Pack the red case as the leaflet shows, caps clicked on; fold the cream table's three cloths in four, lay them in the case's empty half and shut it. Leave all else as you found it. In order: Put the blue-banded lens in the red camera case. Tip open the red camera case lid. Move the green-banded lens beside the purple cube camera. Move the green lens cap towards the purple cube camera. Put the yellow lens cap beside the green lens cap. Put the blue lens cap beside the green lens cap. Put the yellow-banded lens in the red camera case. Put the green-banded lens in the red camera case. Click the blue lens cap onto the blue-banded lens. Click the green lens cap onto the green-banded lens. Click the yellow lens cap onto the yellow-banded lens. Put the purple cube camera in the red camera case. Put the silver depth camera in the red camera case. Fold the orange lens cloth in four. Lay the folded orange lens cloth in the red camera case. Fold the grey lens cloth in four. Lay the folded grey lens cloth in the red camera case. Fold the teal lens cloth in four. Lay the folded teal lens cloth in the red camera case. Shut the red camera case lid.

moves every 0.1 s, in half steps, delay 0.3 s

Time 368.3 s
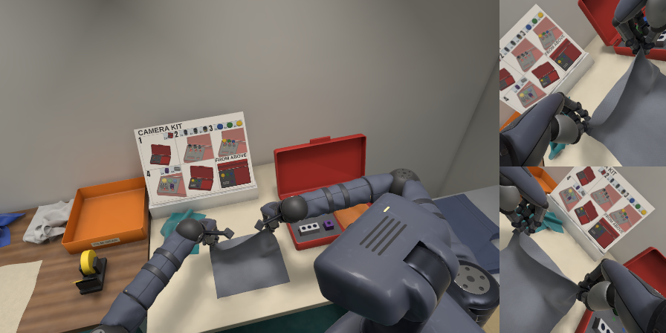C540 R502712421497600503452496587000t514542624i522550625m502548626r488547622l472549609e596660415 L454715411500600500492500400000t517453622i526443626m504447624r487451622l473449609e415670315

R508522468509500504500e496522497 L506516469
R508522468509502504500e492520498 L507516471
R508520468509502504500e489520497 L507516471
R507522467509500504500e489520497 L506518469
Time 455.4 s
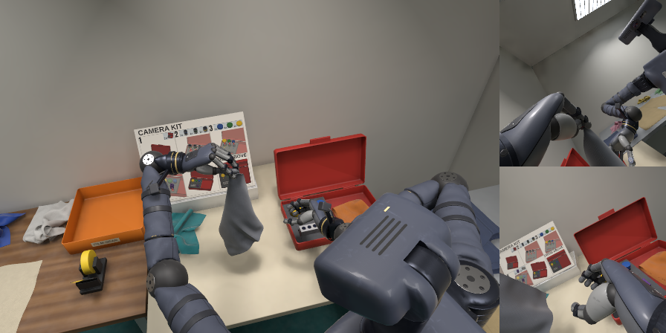C540 R518692420416547527530500595040t515520624i521574625m504575625r487575622l472576610e624660409 L479641413582558496442582503000t515441619i522455624m506448627r487453622l472451609e440667351

hold
hold
hold
hold
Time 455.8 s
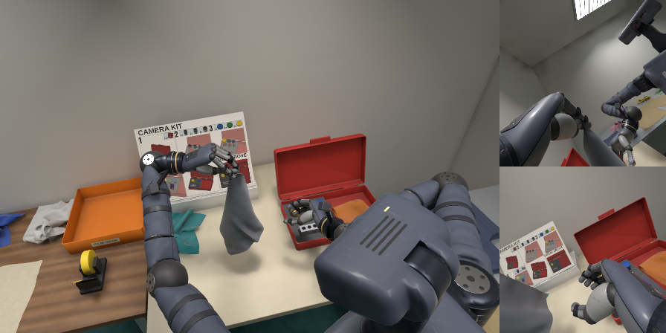C540 R518692420416547527530500595040t515520624i521574625m504575625r487575622l472576610e624660409 L479641413582558496442582503000t515441619i522455624m506448627r487453622l472451609e440667351

hold
hold
hold
hold
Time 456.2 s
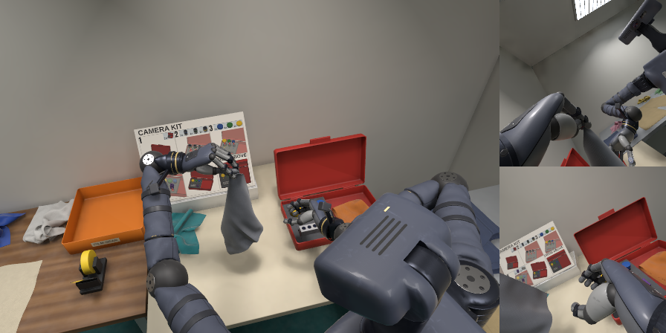C540 R518692420416547527530500595040t515520624i521574625m504575625r487575622l472576610e624660409 L479641413582558496442582503000t515441619i522455624m506448627r487453622l472451609e440667351

hold
hold
hold
hold
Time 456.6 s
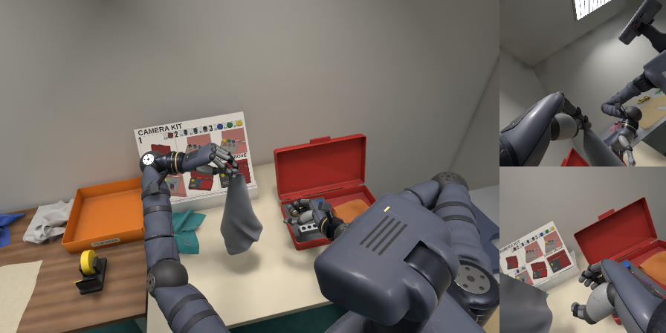C540 R518692420416547527530500595040t515520624i521574625m504575625r487575622l472576610e624660409 L479641413582558496442582503000t515441619i522455624m506448627r487453622l472451609e440667351

hold
hold
hold
hold
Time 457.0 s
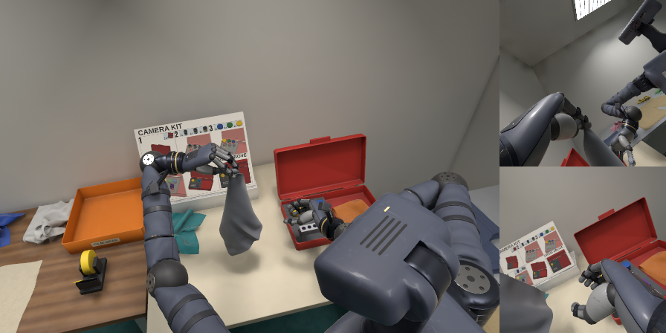C540 R518692420416547527530500595040t515520624i521574625m504575625r487575622l472576610e624660409 L479641413582558496442582503000t515441619i522455624m506448627r487453622l472451609e440667351

hold
hold
hold
hold
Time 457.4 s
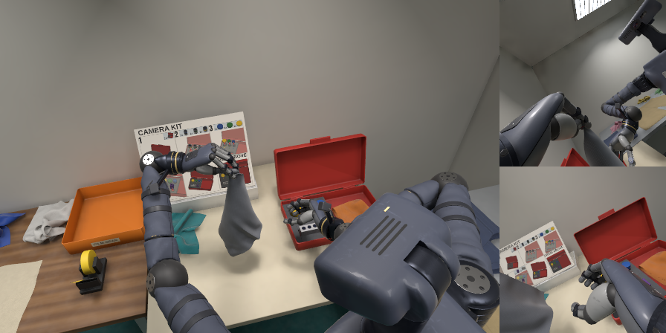C540 R518692420416547527530500595040t515520624i521574625m504575625r487575622l472576610e624660409 L479641413582558496442582503000t515441619i522455624m506448627r487453622l472451609e440667351

hold
hold
hold
hold
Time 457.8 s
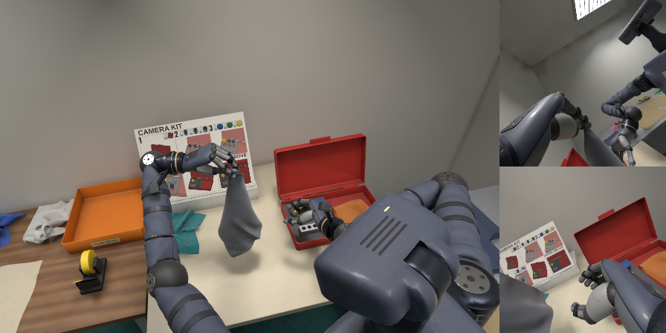C540 R518692420416547527530500595040t515520624i521574625m504575625r487575622l472576610e624660409 L479641413582558496442582503000t515441619i522455624m506448627r487453622l472451609e440667351

hold
R500498504501492497500e521506493 L501498497
R498496510501482497500m500499500e536514483 L503498496
R500494516503476496500e548510479 L504500495500502500500e494498494
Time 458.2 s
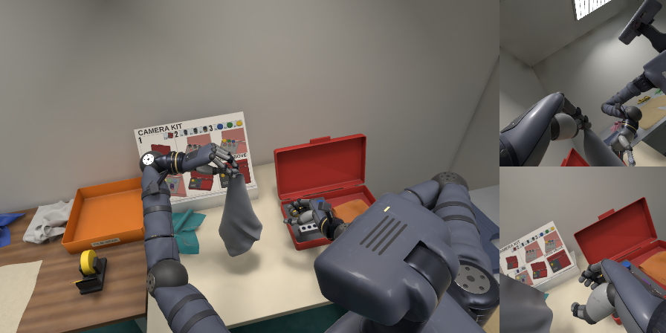C540 R518692420416547527530500595040t515520624i521574625m504575625r487575622l472576610e624660409 L479641413582558496442582503000t515441619i522455624m506448627r487453622l472451609e440667351

R499494519502470495500e549500476 L505500493
R500492521503468494500e544490476 L504500491500502500500
R499490519503466494500i500499500 L505500493
R497490520502466495500 L505498493500502500500
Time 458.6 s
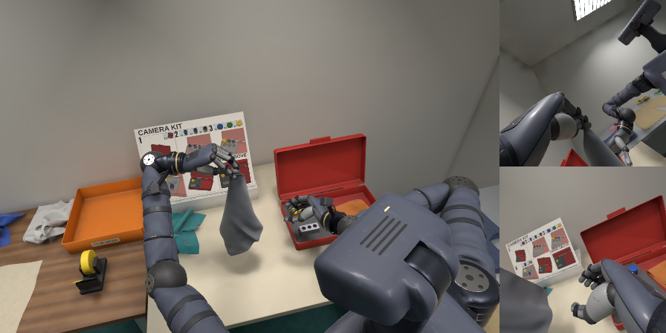C540 R517691423414550513514499599039t515520624i521574625m504574625r487575622l472576610e633661405 L479641412582558495442582503000t515441619i522455624m506448627r487453622l472451609e439667350

R498492522502468495500 L505500493
R500494521502468495500 L505500493502502499500
R496492518502466492500t500501500i500499500r500499500l500499500 L505500493
R496492518502466492500 L504500491500502500500
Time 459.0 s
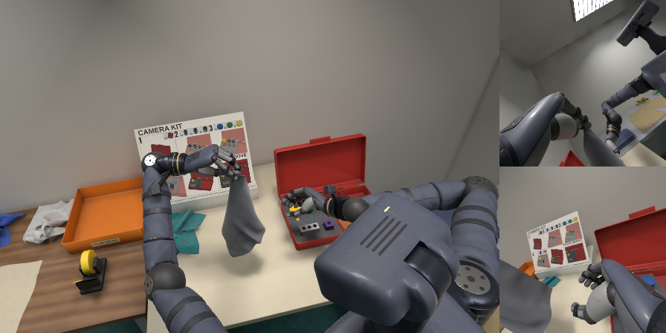C540 R517690426415553495492497600039t515520624i521574625m504574625r487575622l472576610e638658402 L480640411581558494442582504000t515441619i522455624m506448627r487453622l472451609e439668350

R496492518502468495500 L502500492
R496494514503474496500 L503500494499502498500
R494494510501480497500i500501500 L504500495
R491498505501482497500 L503500496500502500500
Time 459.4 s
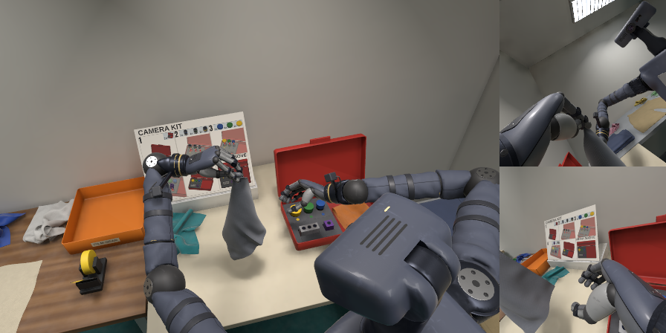C540 R516689430423557473465497594038t515520624i521573625m504574625r487574622l472576610e639646402 L481641409581558494443582505000t515441619i522455624m506448627r487453622l472451609e438669349

R499492514504484498500i500501500m500499500e433382493 L500500496
R502490517504488498500i500499500e453424493 L500500496
R501494511500488496500i500499500e481478499 L503500496
R501502506500488496500e488498504 L505498497
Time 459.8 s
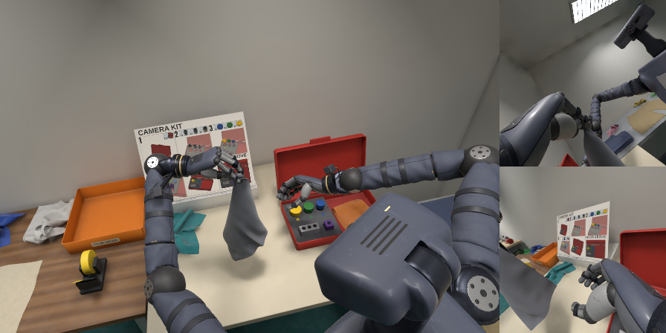C540 R515687432428559464452495588038t515520624i521574625m504574625r487574622l472576610e628626402 L482641408582557492443582505000t515441619i522455624m506448627r487453622l472451609e439670349

R502502508500488496500e483492502 L505500497500502500500
R498498508501486497500e477488503
R494494510502478495500e470490507 L502500495500502500500
R493492517502470495500t500501500i500499500e461494512 L502500492
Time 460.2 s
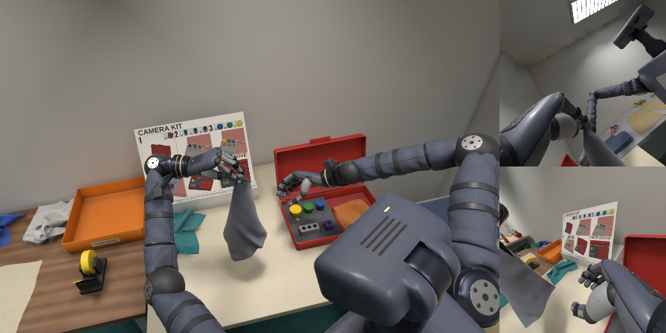C540 R516687434432561458445496583037t515520624i521573625m504573625r487574622l472576610e625623402 L483640408582557492443582505000t515441619i522455624m506448627r487453622l472451609e438670348

R494494519502468495500i500499500e456500515 L505500493
R493494517503468494500i500500499e457508516 L506500494500502500500
R491494512503468494500i500501500e459514517 L505498493
R488496507502468495500i500501500e458520518 L504500491500502500500
